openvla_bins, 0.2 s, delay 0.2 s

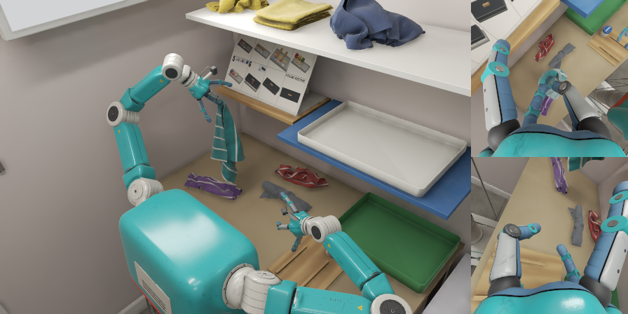R 174 221 1318, -42 5 91, 89 -20 42, 40, tips 0 -27 123, 96 0 108, 0 27 124, -96 0 109. L -59 -199 1405, 71 48 51, 50 17 -85, 0, tips 0 1 124, 76 0 122, 0 -9 125, -75 0 122. Base. Camera 1153, -8 -80 -59

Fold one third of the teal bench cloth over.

126 125 127 140 119 124 81 128 128 128 128 128 128 128 128 128 128 128 128 139 141 106 119 133 128 0 128 128 128 128 128 128 128 128 128 128 128 128 128 128 128
